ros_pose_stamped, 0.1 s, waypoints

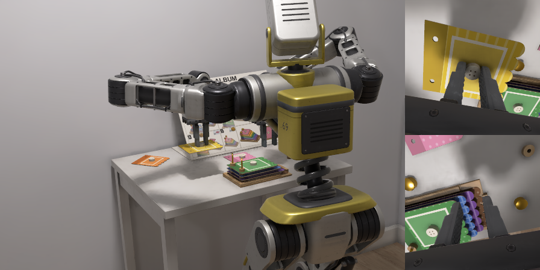R 347 -57 89, 0 1 -100, 9 -100 -1, 29. L 376 175 116, 0 0 -100, 11 -99 0, 20. Base. Camera -1269 672 653, 92 -28 -29, -31 -95 -5
right_pose: {position: {x: 0.3473, y: -0.0572, z: 0.0893}, orientation: {x: -0.999, y: -0.043, z: 0.001, w: 0.003}}
right_gripper: {position: 0.0290}
left_pose: {position: {x: 0.3758, y: 0.1751, z: 0.1159}, orientation: {x: -0.999, y: -0.054, z: 0.001, w: 0.001}}
left_gripper: {position: 0.0202}
base: {forward: 0.0000, left: 0.0000, turn_left: 0.000}

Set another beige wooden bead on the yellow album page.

right_pose: {position: {x: 0.3582, y: -0.1128, z: 0.0750}, orientation: {x: -0.998, y: -0.069, z: 0.001, w: 0.003}}
left_pose: {position: {x: 0.3555, y: 0.1322, z: 0.1158}, orientation: {x: -0.999, y: -0.049, z: -0.002, w: 0.001}}
left_gripper: {position: 0.0002}
base: {forward: 0.0007, left: 0.0000, turn_left: 0.000}
